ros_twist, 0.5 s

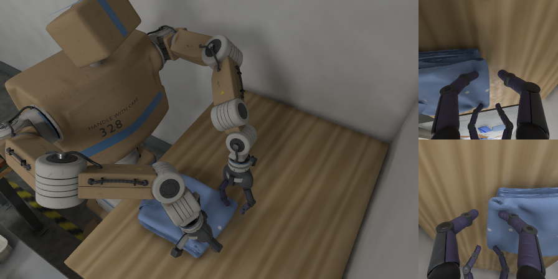R 512 -128 887, 12 19 -97, -99 0 -12, 37, tips 0 -26 146, 0 27 146. L 510 14 888, 12 -24 -96, 99 2 12, 36, tips 0 26 146, 0 -26 147. Base. Camera 768 -428 1744, -42 53 -74, 80 60 -2

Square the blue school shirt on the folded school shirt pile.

right_twist: {linear: {x: 0.017, y: 0.001, z: 0.001}, angular: {x: 0.01, y: -0.10, z: 0.00}}
right_gripper: {position: 0.036}
right_thumb: {thumb_x: 0.000, thumb_y: 0.000, thumb_z: 0.000}
right_index: {index_x: 0.000, index_y: 0.000, index_z: 0.000}
left_twist: {linear: {x: 0.017, y: 0.001, z: 0.001}, angular: {x: 0.01, y: -0.09, z: 0.04}}
left_gripper: {position: 0.036}
left_thumb: {thumb_x: 0.000, thumb_y: 0.000, thumb_z: 0.000}
left_index: {index_x: 0.000, index_y: 0.000, index_z: 0.000}
cmd_vel: {linear: {x: 0.000, y: 0.000}, angular: {z: 0.000}}
